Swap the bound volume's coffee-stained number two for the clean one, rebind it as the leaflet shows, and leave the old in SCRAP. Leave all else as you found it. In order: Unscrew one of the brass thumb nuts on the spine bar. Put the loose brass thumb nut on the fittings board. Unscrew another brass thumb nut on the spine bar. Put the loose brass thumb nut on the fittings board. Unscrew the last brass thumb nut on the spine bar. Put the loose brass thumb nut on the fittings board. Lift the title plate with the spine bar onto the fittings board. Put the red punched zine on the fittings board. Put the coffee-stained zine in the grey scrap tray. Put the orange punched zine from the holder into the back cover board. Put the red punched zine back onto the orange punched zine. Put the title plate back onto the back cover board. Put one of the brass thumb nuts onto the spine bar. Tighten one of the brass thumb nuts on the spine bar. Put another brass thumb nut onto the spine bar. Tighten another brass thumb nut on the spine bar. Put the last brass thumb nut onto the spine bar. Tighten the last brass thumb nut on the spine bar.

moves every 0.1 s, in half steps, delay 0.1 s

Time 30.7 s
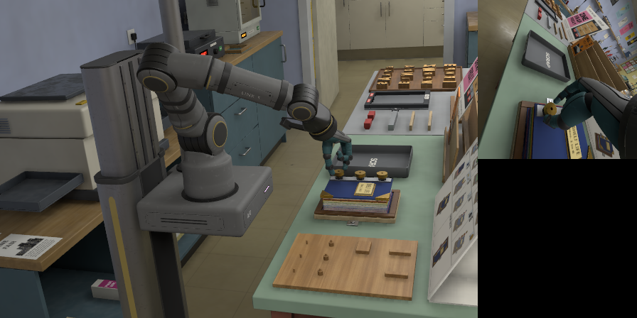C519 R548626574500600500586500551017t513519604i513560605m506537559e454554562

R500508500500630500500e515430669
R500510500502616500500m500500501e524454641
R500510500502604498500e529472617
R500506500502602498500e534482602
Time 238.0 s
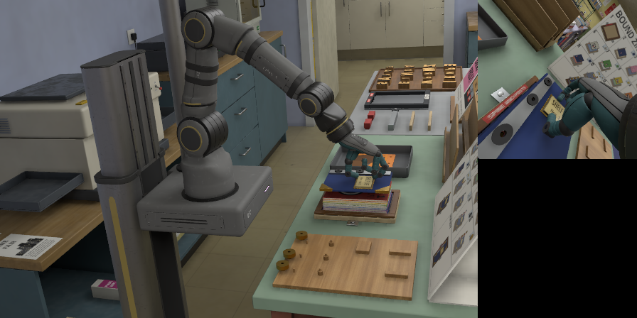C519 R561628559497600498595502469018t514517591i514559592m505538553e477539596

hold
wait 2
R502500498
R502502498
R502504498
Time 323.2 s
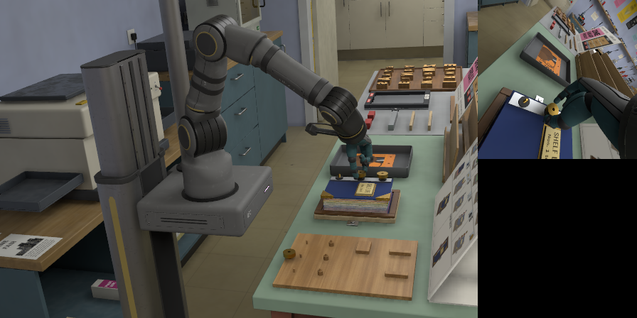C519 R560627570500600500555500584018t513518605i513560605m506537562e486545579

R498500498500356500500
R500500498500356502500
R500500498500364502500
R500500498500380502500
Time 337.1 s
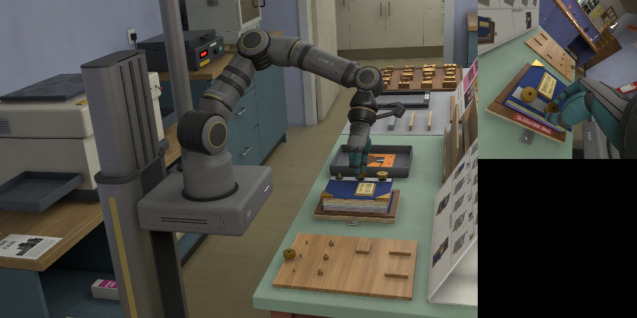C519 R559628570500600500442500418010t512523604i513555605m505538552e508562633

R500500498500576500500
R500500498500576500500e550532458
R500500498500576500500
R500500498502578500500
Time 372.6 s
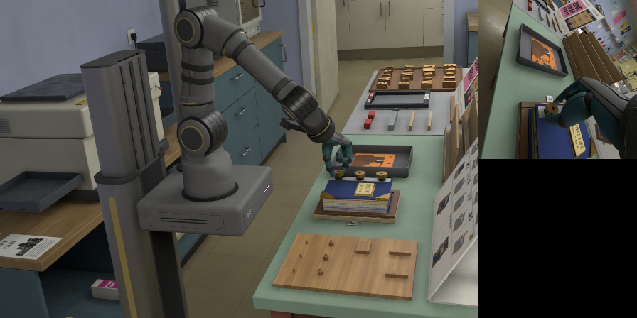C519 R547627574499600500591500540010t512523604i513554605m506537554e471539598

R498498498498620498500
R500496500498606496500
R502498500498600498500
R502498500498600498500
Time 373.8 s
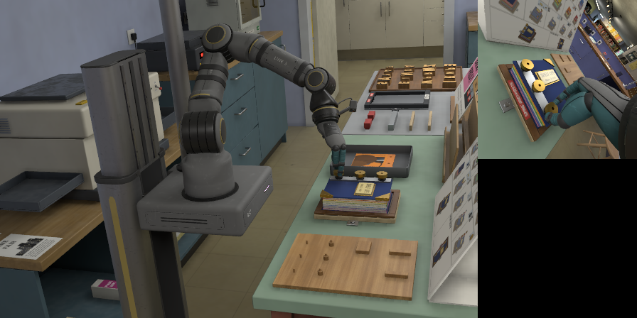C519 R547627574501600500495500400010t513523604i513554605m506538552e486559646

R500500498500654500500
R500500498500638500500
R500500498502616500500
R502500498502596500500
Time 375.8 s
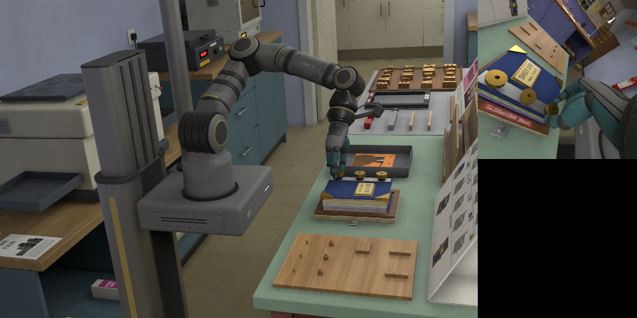C519 R547627574500600501453500412017t512519604i512559606m506538552e497566646

R500498500498352498500m500499507
R500500500498354498500m500500505
R500502500498360498500m500501504
R500504500500366500500m500500502e408420352
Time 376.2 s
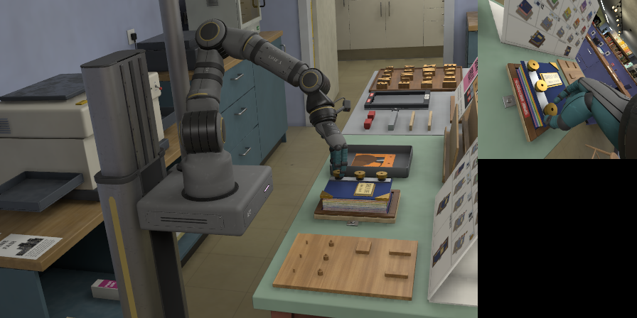C519 R547627574500600500530500405017t512519604i512561606m506536559e477552640

R498506498500378500500m500500502e430440351
R498508498498388502500e450460364
R498508496498398500500e469474381
R498508496498398500500
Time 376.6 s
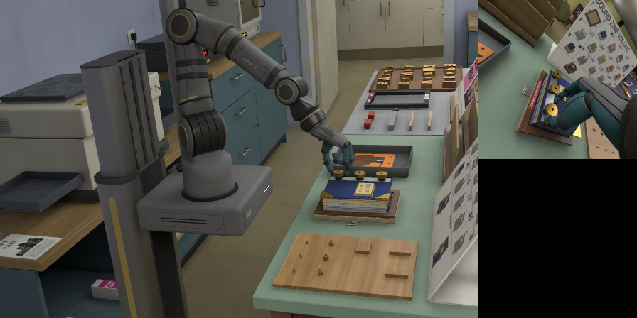C519 R548626574501600501584500445017t512519604i513561606m506536562e464541618

R500506494498396500500
R500502496498388500500
R502500496498376498500
R502498496500366498500
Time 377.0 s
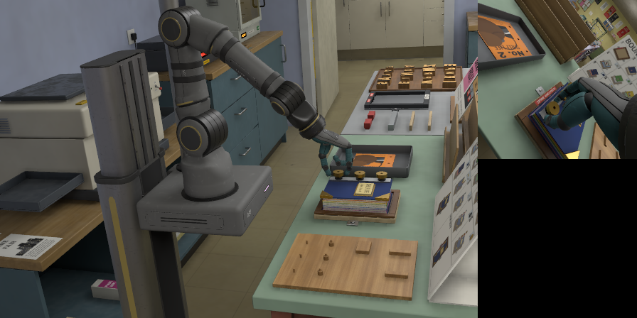C519 R547628574499600501600501498017t512519604i513561606m506536562e464538603

R502498496500358496500
R502498496500356498500
R500500498502354498500
R500500498502354500500
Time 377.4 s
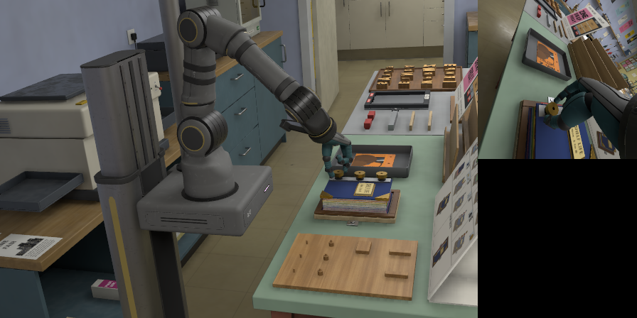C519 R547627574500600499576500565017t512519604i513561606m506536562e477539595

R498500498502354500500
R498500498500356500500
R500500498500356500500
R500500498500360502500
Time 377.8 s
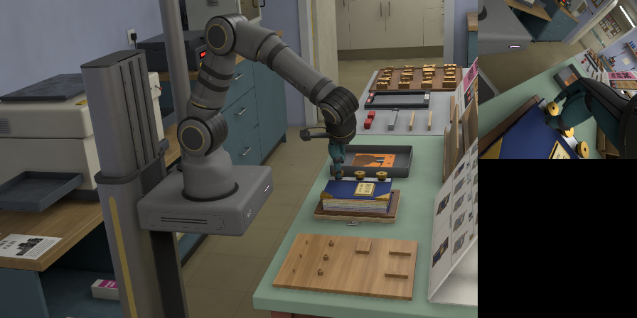C519 R547627574501600500507500600017t512519604i513561606m506536562e492545588

R502500498500374502500
R500500500500396502500
R500500500500432500500
R500500500500464500500
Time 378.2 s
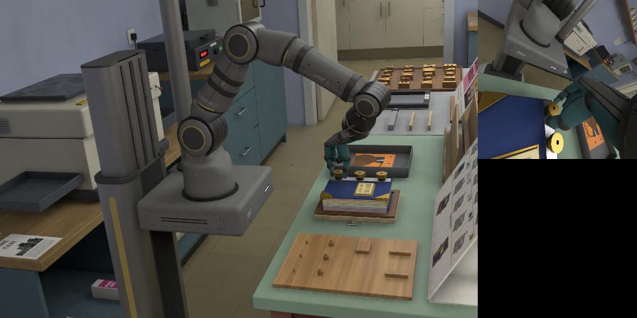C519 R547628574500600500440500580017t512519604i513561606m506536562e502550587

hold
hold
hold
Rt500499501i500498500
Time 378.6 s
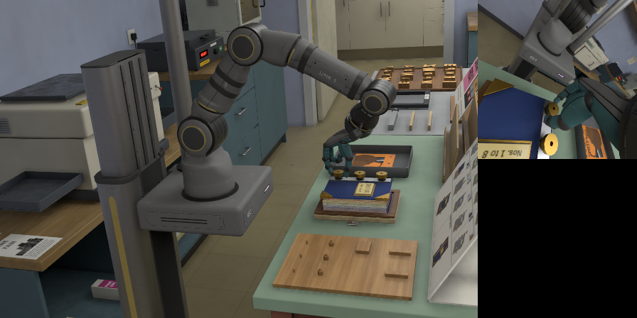C519 R547628574500600500428500570017t512519604i513561606m506536562e503550587

R500498498500502500500t500504501i500494500
Ri500494500
R500498500500506500500t500506500i500494500
R500500500500508500500t500506500i500498500
R500500500500514500500t500506499
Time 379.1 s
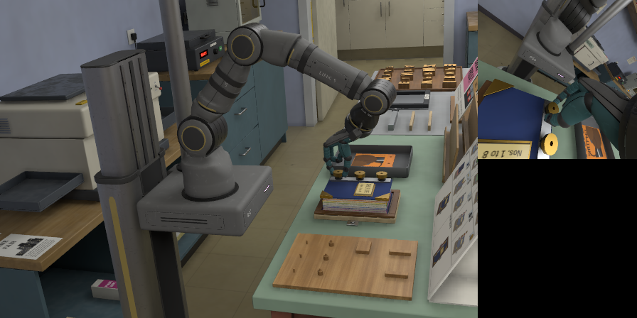C519 R547627574500600500429500570012t512522605i512556606m506536562e503550587

R500500500500522500500t501506498i501493498
R500500500500542500500t502510497i502487496m500500498
R500498500500566500500t502514496i503483495m500500497
R500498498500598500500
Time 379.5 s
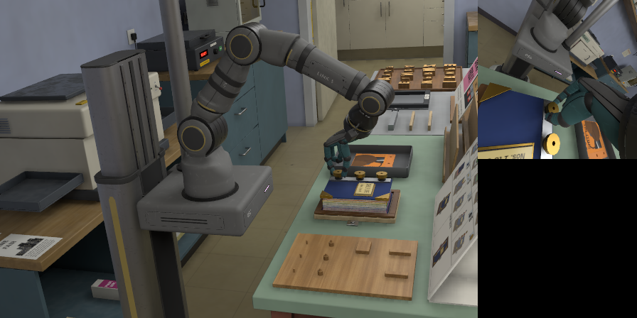C519 R547628574500600500437500578010t512523605i513555606m506536562e502550587

R500498498502626500500m500500497
R500498498502644500500i501486495m500500497
R500498498502652500500
R500498498502654500500m500500497
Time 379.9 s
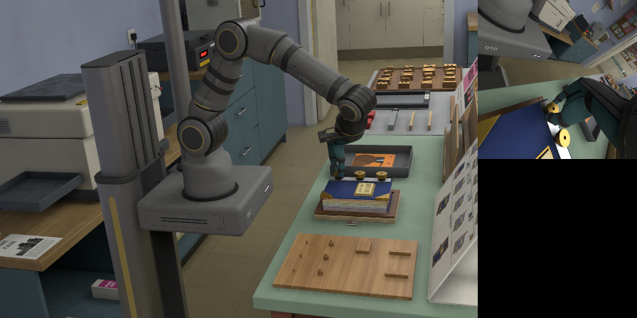C519 R547628574500600500491500600009t512524605i514554606m506537558e495546587

R500498498500656500500
R500498498500656500500
R500500498500656500500m500500498
R498500498502652498500
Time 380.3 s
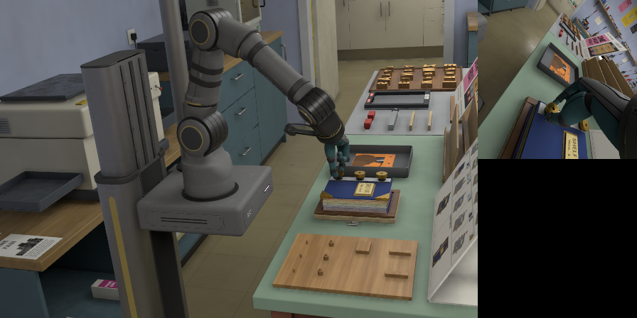C519 R547628574499600499568501573009t512523605i513554605m506537555e480540594

R498500498500648498500
R498498498500636498500t503515496m500501499e433502567
R500498498498620498500
R502496498498608498500
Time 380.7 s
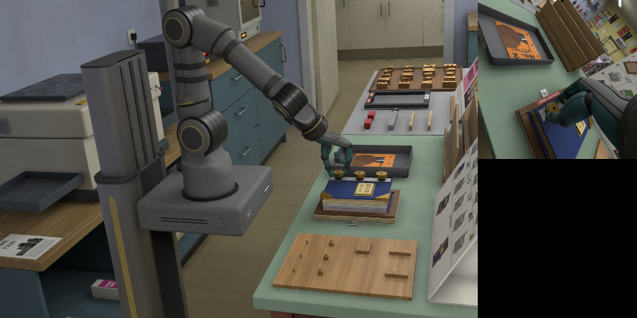C519 R547628574499600501600501502009t512524605i512555605m506537554e464538603

R502498500498602498500
R502498500500604498500
R502498498500608500500e554548642
R502500498500620502500
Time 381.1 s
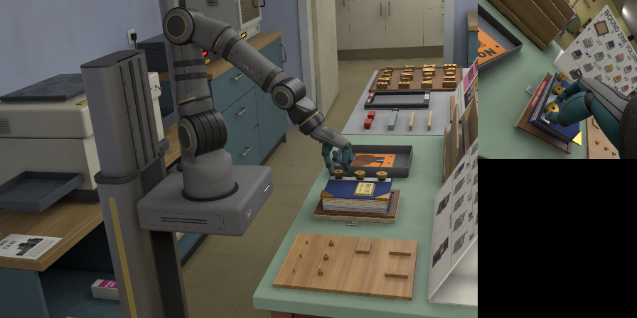C519 R547627574501600501585500447009t513525605i512555605m506538553e465541619

R500502498500636502500
R500504498500648502500
R498506498500654502500
R498506498500656502500
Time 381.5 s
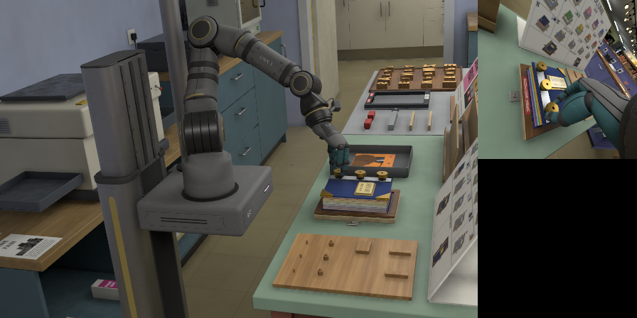C519 R548627574501600501532500405009t513525605i512555605m506538553e477553642

R500504498500656502500
R500502498500656502500
R500500498500652500500
R500500498500634500500
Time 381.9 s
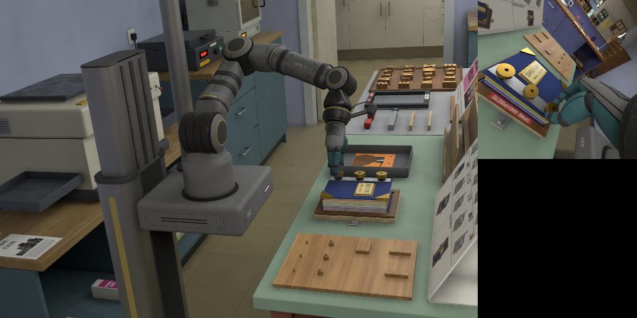C519 R547628574500600500451500413009t513524605i513555605m506538553e498569648

R500498498502610500500
R500498498502592500500
R500498498502580500500t501514496m500500499e544502446
R500498498502558500500
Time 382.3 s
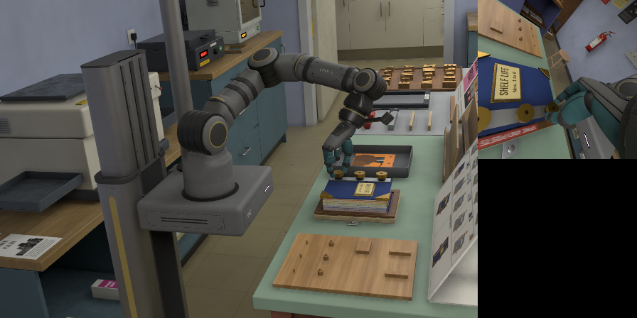C519 R547628574500600500408500462009t513524605i513554605m506538553e513576640

hold
hold
hold
R500498500500500498500
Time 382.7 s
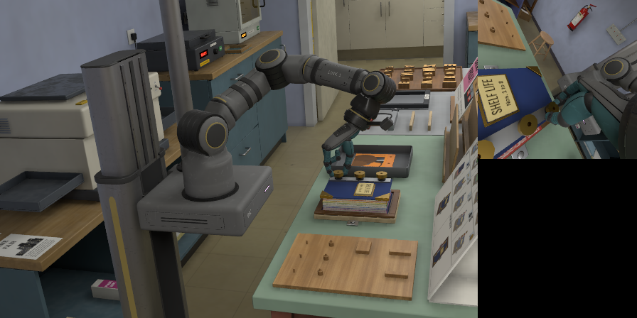C519 R547628574499600500401499487010t512524605i513554605m506538552e517576634

hold
hold
R500498498500484498500t501512497i502489497
R500498498500464498500t501504499i501496499
R500498498500438498500t500499500i500501500
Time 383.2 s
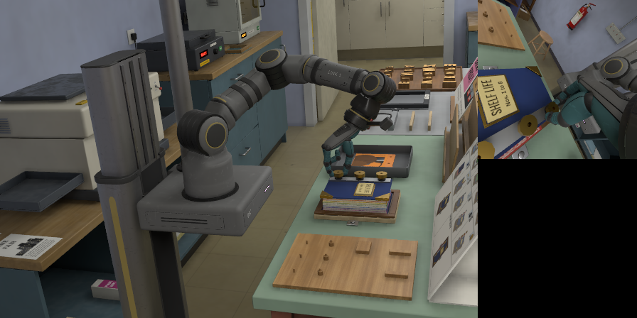C519 R547628574499600500401499486010t513524605i513554605m506538552e517576635

R500498500500416498500t500499500i500501500e444470544
R502496498500392498500t499498500i500502500
R502496500500372500500t499498500i500502500
R500496500500360500500t499495500i500504500m500500501
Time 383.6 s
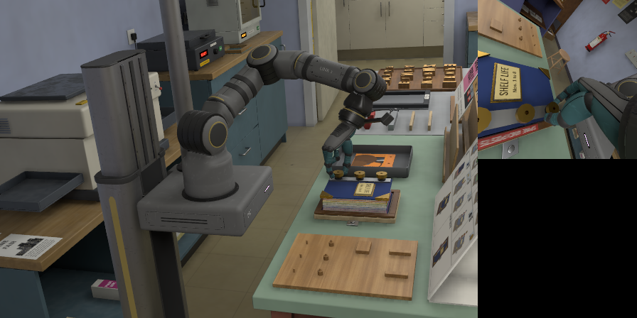C519 R547628574500600500413500450013t513521605i513556605m506538552e510572641

R500496500500354500500i500504500m500499505
R500496498500352500500t500498500i500502500
R500498498500352500500m499500505
R500500500498352500500m499500505
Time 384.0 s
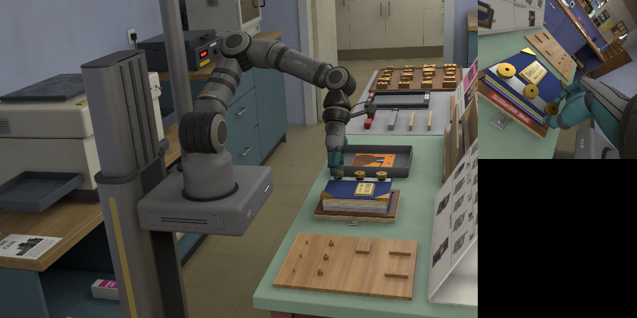C519 R547627574500600501471501404019t512517605i513560605m506537556e492562646

R500500500498354498500m500500505
R500502500498360498500m500499503
R500504500500366498500m500500502
R500506500500378500500e432440353
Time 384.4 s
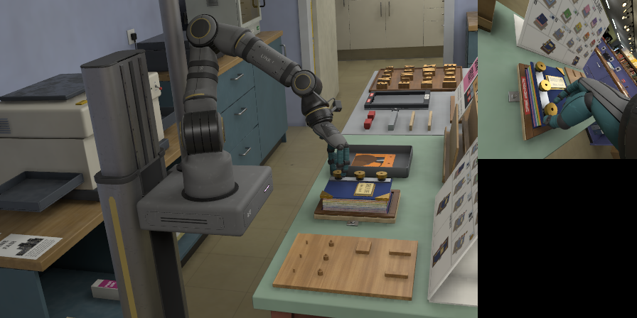C519 R547626574501600500547500412018t512518605i513560605m505536561e473548635

R498510498500388502500e454460366
R498508496498398502500e471476385
R498506496498398500500e486486399
R500504496498396500500
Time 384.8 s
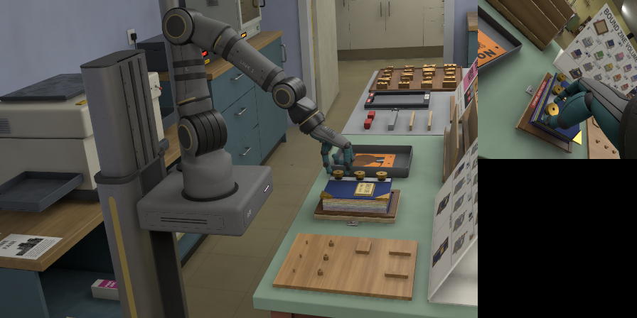C519 R547627574500600501590500457018t512518605i513560605m505536562e463540613

R502502496498388498500
R502500496500378498500
R502498496500366496500
R502498496500358496500
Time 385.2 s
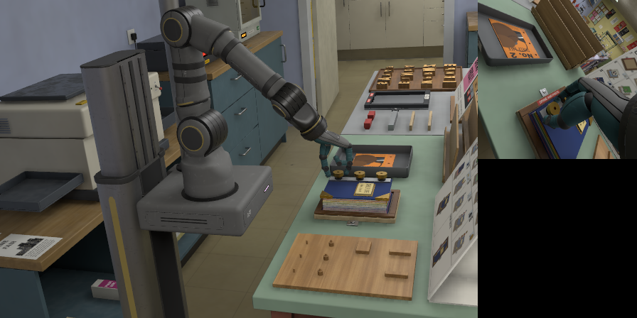C519 R547628574499600500599501514018t512518605i513560605m505536562e466538601

R502498496500354498500
R500500496500354498500
R500500496500354500500
R500500498502354500500
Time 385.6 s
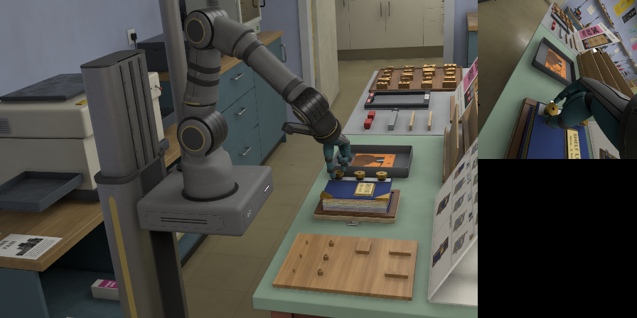C519 R547628574500600499561500579018t512518605i513560605m505536562e481540593

R500500498502356500500
R500500498502356502500
R500500498500360502500
R500500500500374502500
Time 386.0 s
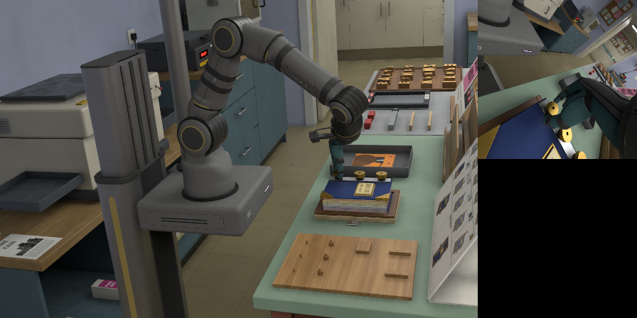C519 R547628574501600500487500599018t512518605i513560605m505536562e496546588

R500500500500396500500
R500498500500432500500
hold
hold
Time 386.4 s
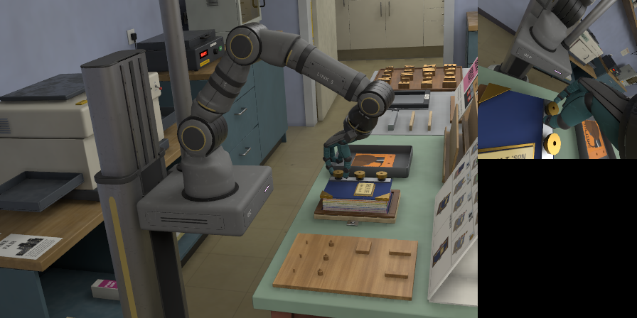C519 R547628574500600500433500574018t512518605i513560605m505536562e503550587

hold
hold
Rt500503500i500499500
Rt500507500i500495500
R500500498500502500500
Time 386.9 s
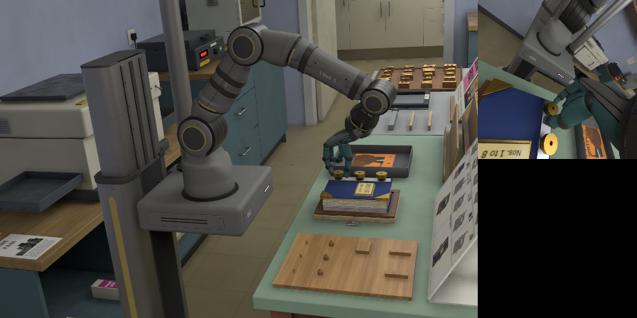C519 R547628574500600500429500570018t513518605i513560605m505536562e503550587

R500500498500504500500t500506500i500494500
R500500498500508500500t500502500i500498500
R500500498500514500500t501507498i501494498
R500500498500522500500t502512496i502489496m500500498
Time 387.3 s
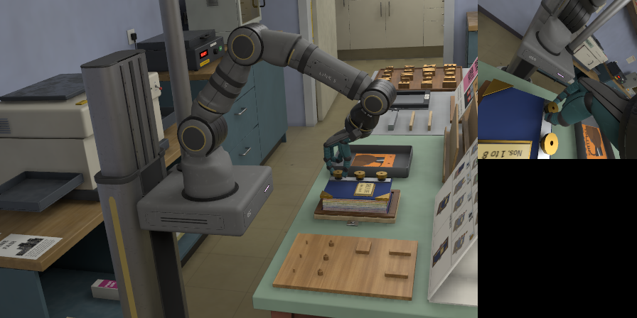C519 R547628574500600500430500571011t512523605i513557606m505536562e503550587

R500500500500542500500t502515495i502486495m500500497
R498500500500562500500i502486496
R498498500500568500500m500500497
R498498498502564500500m500500497
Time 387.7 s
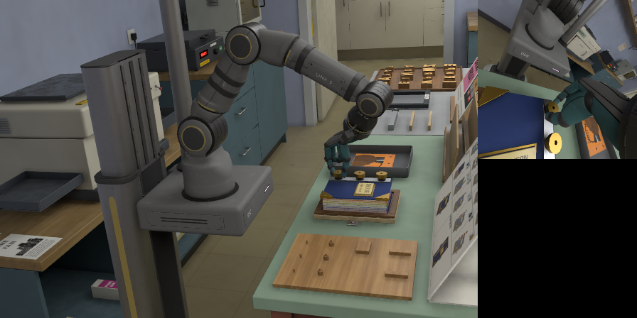C519 R547628574500600500444500583009t512524604i513556605m505536560e501549587

R500498498502556500500
R500500498500554500500
R500500500500552500500t503514496m500500497
R500498500500558500500
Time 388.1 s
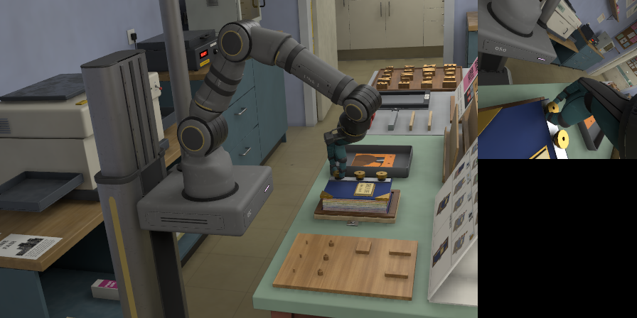C519 R547628574500600500474500597009t512524604i514555605m505536557e498547587

R500498500500582500500
R500500500500612500500
R498500500500636500500m500501499
R498500498500650500500
